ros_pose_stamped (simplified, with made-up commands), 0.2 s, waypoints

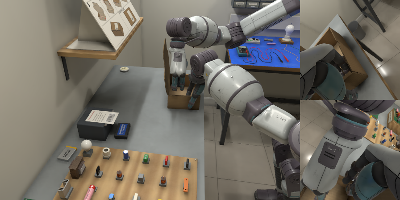R 660 65 914, -1 -21 -98, 4 98 -21, 0, tips 18 50 150, 33 65 156, 5 67 155. L 605 80 839, 24 17 -96, -3 98 17, 29, tips 22 -34 153, 30 -83 154, 6 -83 154. Base. Camera 626 1035 1467, 14 -82 -55, -99 -17 -1
right_pose: {position: {x: 0.6605, y: 0.0654, z: 0.9144}, orientation: {x: -0.019, y: -0.994, z: 0.107, w: 0.004}}
right_gripper: {position: 0.0000}
right_thumb: {thumb_x: 0.0183, thumb_y: 0.0496, thumb_z: 0.1505}
right_index: {index_x: 0.0335, index_y: 0.0651, index_z: 0.1557}
right_middle: {middle_x: 0.0050, middle_y: 0.0671, middle_z: 0.1551}
left_pose: {position: {x: 0.6047, y: 0.0805, z: 0.8393}, orientation: {x: -0.003, y: 0.989, z: 0.087, w: 0.121}}
left_gripper: {position: 0.0290}
left_thumb: {thumb_x: 0.0216, thumb_y: -0.0338, thumb_z: 0.1527}
left_index: {index_x: 0.0301, index_y: -0.0834, index_z: 0.1542}
left_middle: {middle_x: 0.0062, middle_y: -0.0830, middle_z: 0.1543}
base: {forward: 0.0000, left: 0.0000, turn_left: 0.000}

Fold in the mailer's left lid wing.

right_pose: {position: {x: 0.6604, y: 0.0654, z: 0.9142}, orientation: {x: -0.019, y: -0.994, z: 0.107, w: 0.005}}
right_thumb: {thumb_x: 0.0219, thumb_y: 0.0743, thumb_z: 0.1413}
right_index: {index_x: 0.0308, index_y: 0.0485, index_z: 0.1474}
right_middle: {middle_x: 0.0060, middle_y: 0.0583, middle_z: 0.1504}
left_pose: {position: {x: 0.5997, y: 0.0803, z: 0.8690}, orientation: {x: -0.003, y: 0.989, z: 0.087, w: 0.121}}
left_gripper: {position: 0.0294}
left_thumb: {thumb_x: 0.0217, thumb_y: -0.0334, thumb_z: 0.1527}
left_index: {index_x: 0.0302, index_y: -0.0841, index_z: 0.1542}
left_middle: {middle_x: 0.0064, middle_y: -0.0831, middle_z: 0.1543}
